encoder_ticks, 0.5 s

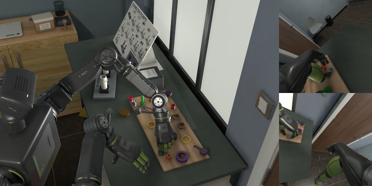R joints 107 19 -76 111 -106 103 -92, 426 -2 230, 0 0 -100, 100 0 0, 96, tips 15 -12 123, 21 106 124, 4 106 125, -13 107 122, -28 104 102. L joints -59 137 36 87 155 -41 -68, 523 225 56, -1 1 -100, -35 93 1, 28, tips 15 -25 125, 24 -68 125, 7 -68 126, -10 -40 66, -22 -39 59. Torso joints 371. Base. Camera 565 -705 1183, -11 75 -65, 99 15 0
3262,2263,1179,3311,844,3218,1001,96,15,-12,123,21,106,124,4,106,125,-13,107,122,-28,104,102,1379,3606,2461,3036,3816,1582,1279,28,15,-25,125,24,-68,125,7,-68,126,-10,-40,66,-22,-39,59,371,0,0,2048

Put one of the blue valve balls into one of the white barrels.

3261,2263,1178,3311,842,3218,1001,96,15,-12,123,21,106,124,4,106,125,-13,107,122,-28,104,102,1332,3590,2499,3031,3773,1592,1292,28,15,-25,125,24,-68,125,7,-68,126,-10,-40,65,-21,-40,59,372,0,0,2048
